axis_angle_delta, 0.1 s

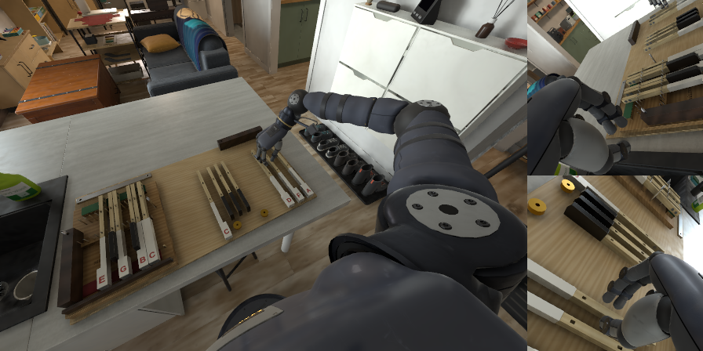R 503 -323 975, 1 4 -100, 8 100 4, 14, tips 15 32 125, 24 61 126, 6 62 125, -10 40 66, -21 39 59. L 520 440 1132, 11 -28 -96, -35 89 -29, 14, tips 15 -32 124, 23 -61 125, 6 -61 125, -10 -40 66, -21 -39 59. Base. Camera 113 -42 1499, 51 -34 -79, -55 -83 0

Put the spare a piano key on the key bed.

right position: -0.6 -4.9 -1.0; rotation: -0.81 0.58 0.07 0.3; gripper: 1.4; thumb: 0.0 0.0 0.0; index: 0.0 0.0 0.0; middle: 0.0 -0.1 0.0; little: 0.0 0.0 0.0
left position: 0.0 0.0 0.0; gripper: 1.4; thumb: 0.0 -0.1 0.0; index: 0.0 0.0 0.0; middle: 0.0 0.0 0.0; ring: 0.0 0.0 0.0; little: 0.1 0.0 0.0
base: 0.0 0.0 0.0
